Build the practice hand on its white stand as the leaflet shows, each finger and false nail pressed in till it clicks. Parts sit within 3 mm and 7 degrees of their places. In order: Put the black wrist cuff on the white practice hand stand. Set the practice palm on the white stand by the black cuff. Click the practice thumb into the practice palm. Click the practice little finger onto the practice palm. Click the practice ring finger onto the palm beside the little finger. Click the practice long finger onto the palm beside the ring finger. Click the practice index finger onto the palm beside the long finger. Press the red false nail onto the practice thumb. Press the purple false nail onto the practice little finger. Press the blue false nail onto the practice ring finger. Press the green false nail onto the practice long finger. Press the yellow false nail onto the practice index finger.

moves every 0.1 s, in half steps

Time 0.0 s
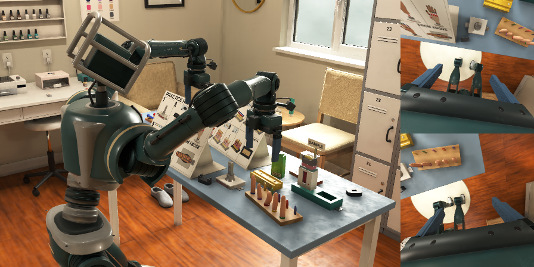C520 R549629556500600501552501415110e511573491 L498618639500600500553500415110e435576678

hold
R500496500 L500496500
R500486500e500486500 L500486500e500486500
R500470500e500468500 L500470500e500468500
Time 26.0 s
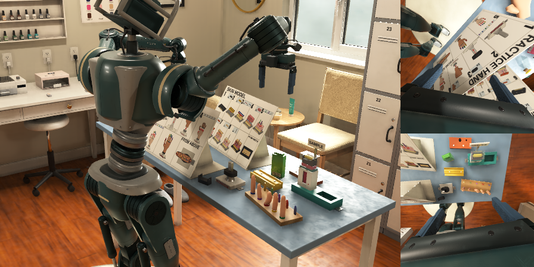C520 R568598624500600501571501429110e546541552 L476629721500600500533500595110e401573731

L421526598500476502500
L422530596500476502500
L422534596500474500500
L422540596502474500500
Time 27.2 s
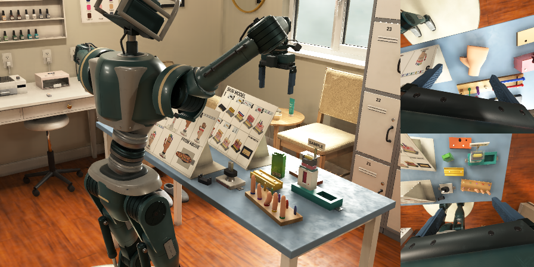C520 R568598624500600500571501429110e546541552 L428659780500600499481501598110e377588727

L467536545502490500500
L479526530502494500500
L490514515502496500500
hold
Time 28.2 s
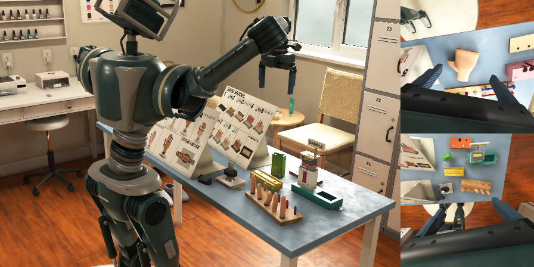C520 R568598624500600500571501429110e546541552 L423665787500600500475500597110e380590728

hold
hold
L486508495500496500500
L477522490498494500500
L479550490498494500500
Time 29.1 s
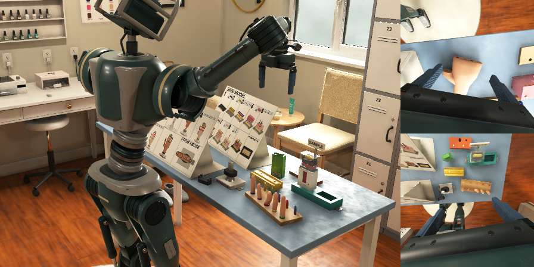C520 R568598624500600500571501429110e546541552 L419683786500600499471501596110e382596729

L500538500
L500518500
hold
hold
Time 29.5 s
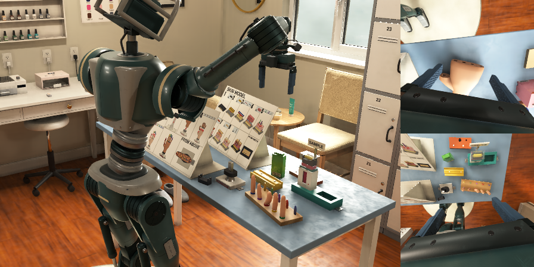C520 R568598624500600500571501429110e546541552 L419688785500600499471501596110e384598729

hold
L500514500502500498500
L500530500502500496500
L500542500e516514502
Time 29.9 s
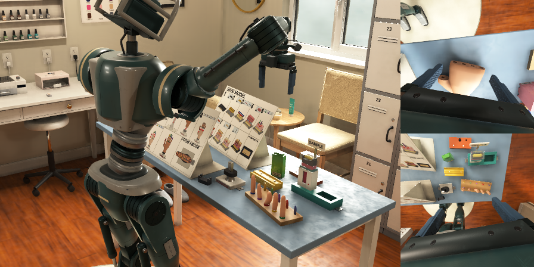C520 R568598624500600500571501429110e546541552 L419692785502600500471500596110e384599729

L500544500e522518504
L500540500e520518502
L500532500
L500520502
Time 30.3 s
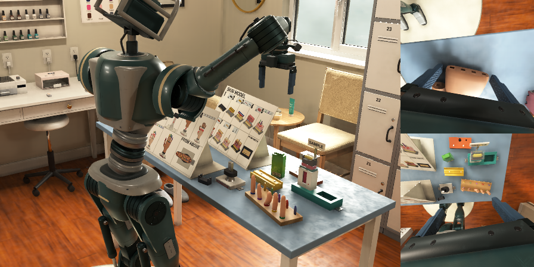C520 R568598624500600500571501429110e546541552 L419701785502600500471501596110e389603730

L498514500
L500506500
hold
hold
L500500500500500500497
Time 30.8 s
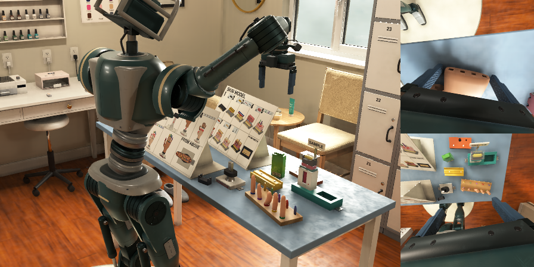C520 R568598624500600500571501429110e546541552 L419702785502600500471500596110e389604730

L500500500500500500496
hold
L500500500500500500497
hold
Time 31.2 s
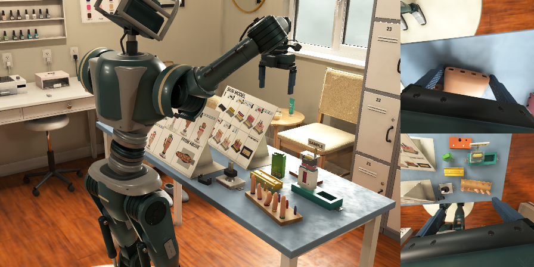C520 R568598624500600500571501429110e546541552 L419702786502600501471500596103e389604730

L500500500500500500497
hold
L500500500500500500497
hold
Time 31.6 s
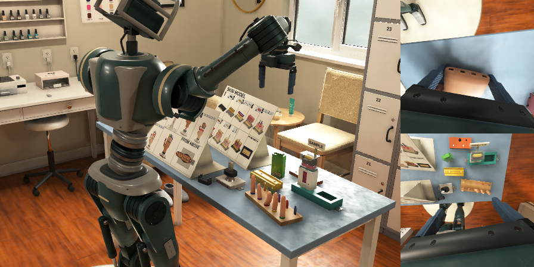C520 R568598624500600500571501429110e546541552 L419702786502600501471500596097e389604730

L500500500500500500497
hold
L500500500500500500497
hold
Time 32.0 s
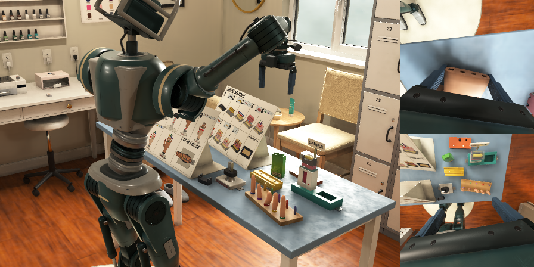C520 R568598624500600500571501429110e546541552 L419702786502600501471500596091e389604730

L500500500500500500497
hold
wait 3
L502482500
L502462500
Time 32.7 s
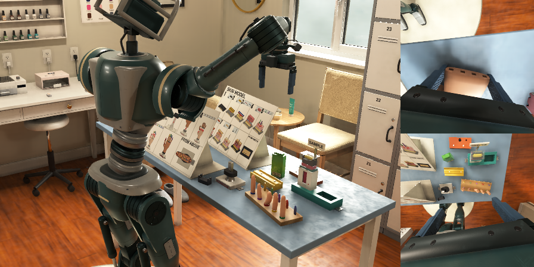C520 R568598624500600500571501429110e546541552 L419701785502600500471500596090e389603730

L506446503
L506438503
L512438503
L516440504
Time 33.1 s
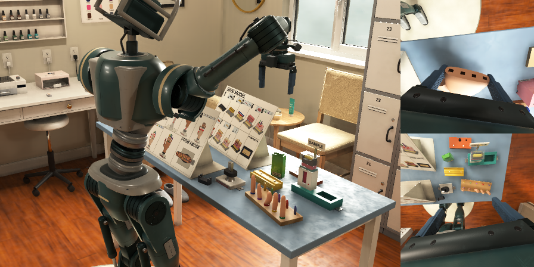C520 R568598624500600500571501429110e546541552 L420688786502600501471500596090e384597729

L521440506
L525442509
L533448511
L539452512
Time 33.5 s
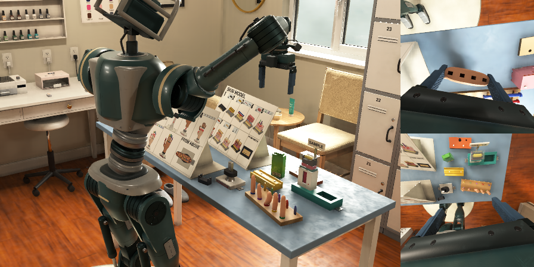C520 R568598624500600500571501429110e546541552 L425676788502600501471500596090e385593730

L545458513
L547460515
L533454509
L516446504
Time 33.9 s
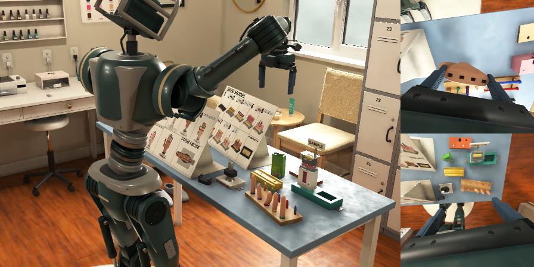C520 R568598624500600500571501429110e546541552 L434667790502600500471500596090e390591731

L504448502e498476498
L500458500
L500478500
L500492500
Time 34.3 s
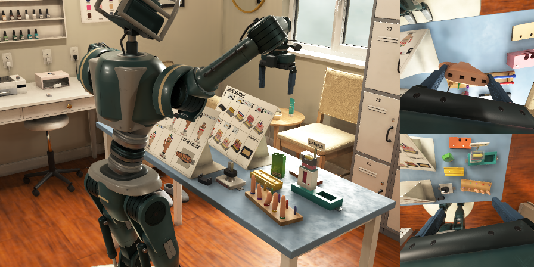C520 R568598624500600500571501429110e546541552 L435659791502600501471500596090e389587731

hold
hold
L500478500500500500490
L500452500500500500490
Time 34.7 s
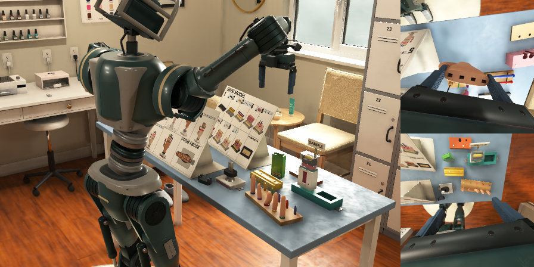C520 R568598624500600500571501429110e546541552 L435657791502600500471500596090e389587731

L502420500500500500490
L502398498
L511382491500506500500
L518378480500514500500
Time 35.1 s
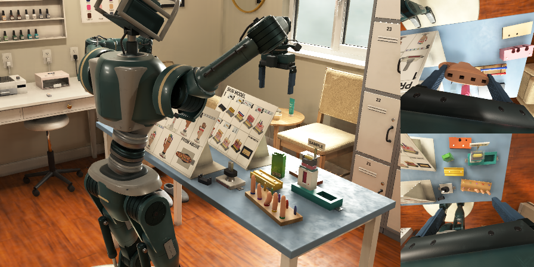C520 R568598624500600500571501429110e546541552 L436633789502600500474500597090e388581730

L531378469500522502500
L540384460500528504500e519450496
L552394447500536504500
L561406438500544504500
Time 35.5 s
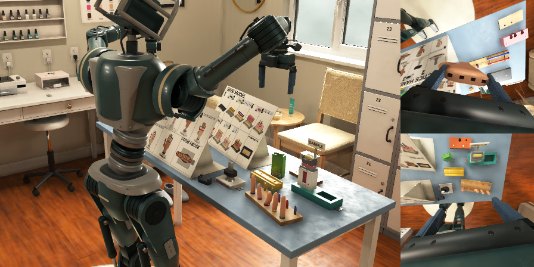C520 R568598624500600500571501429110e546541552 L445610780499600500497500600090e391571729

L570426427501552506500
L579444420501556506500
L583466416502560504500
L585484414504562504500
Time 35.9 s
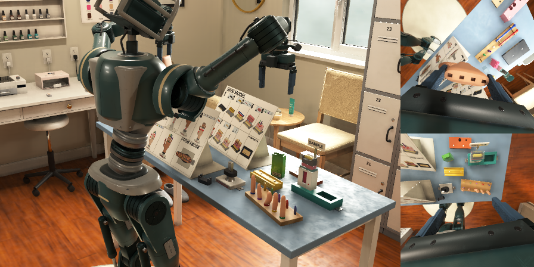C520 R568598624500600500571501429110e546541552 L462599762495600504540498592090e398565729

L585496412504562504500e544480499
L585498412504562504500e551478495
L585498412504562504500e557480494
L587498415506562503500
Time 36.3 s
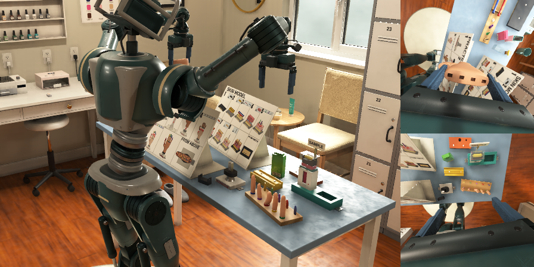C520 R568598624500600500571501429110e546541552 L481599743494599510577498564090e409561728

L587498415506560503500
L585498414506560503500
L587498413506562501500
L589498413506562499500e575484476
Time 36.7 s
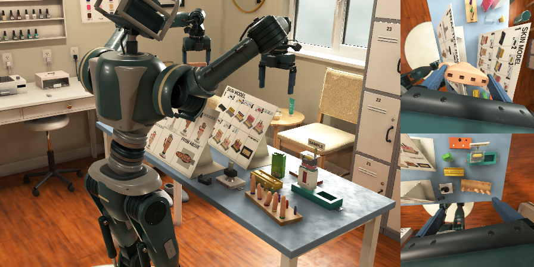C520 R568598624500600500571501429110e546541552 L500599725499599516597497522090e424558725

L589498415506562499500
L587498415506562499500
L587498415506560499500
L585498416506558497500
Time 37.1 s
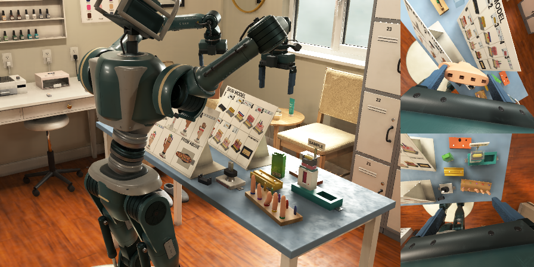C520 R568598624500600500571501429110e546541552 L519599706508598519597497476090e441556719

L576500425506552497500
L563500438504544496500
L545502454502532496500
L529502471502522498500
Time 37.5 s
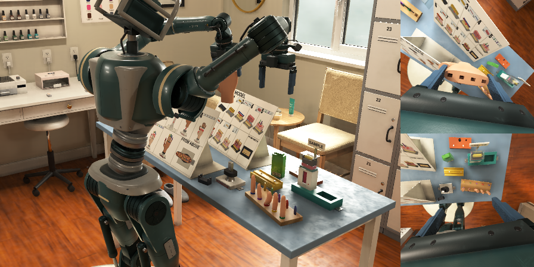C520 R568598624500600500571501429110e546541552 L531600694516597519586496449090e452557712

L516500486
hold
L500498500500500500500
hold
B500500499
B497502491
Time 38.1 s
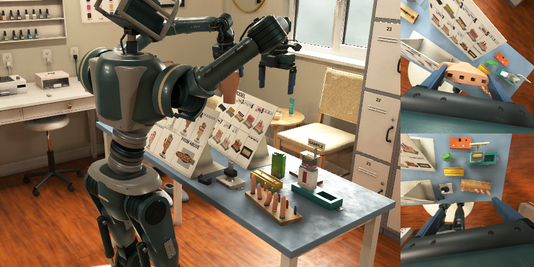C520 R568598624500600500571501429110e546541552 L533600693517597519584496446090e454558711

B491506476
B485510459
B480514446
B477517437
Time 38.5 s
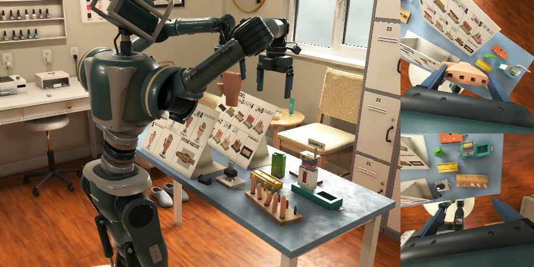C520 R562598609499600500563501422110e533541540 L535600681518597517578496437090e459558707

B475518433
B476518434
B478516440
B482513449
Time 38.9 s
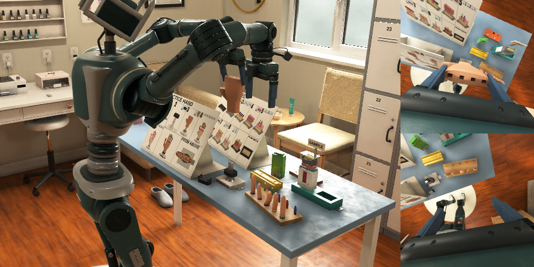C520 R547598583500600501546501411110e505541522 L534600660521597513564496423090e465558700

B487509463
B493505480
hold
hold
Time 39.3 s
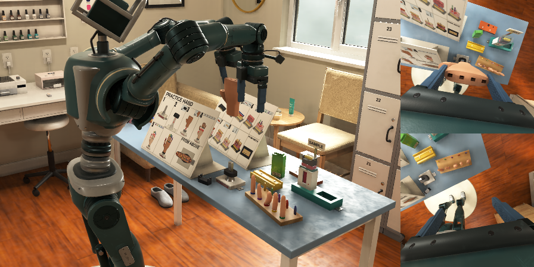C520 R541598575500600501540501408110e494541516 L533600652522597511558496419090e467558697

hold
hold
hold
hold
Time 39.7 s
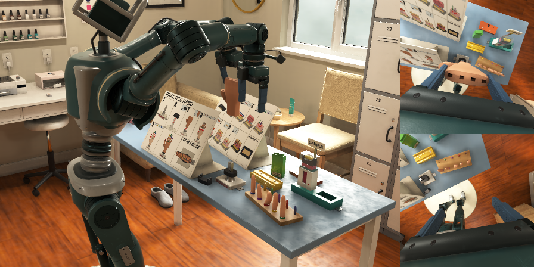C520 R541598575500600501540501408110e495541516 L534600652522597511559496419090e467558698

hold
L500520500
L498544500
L498576500
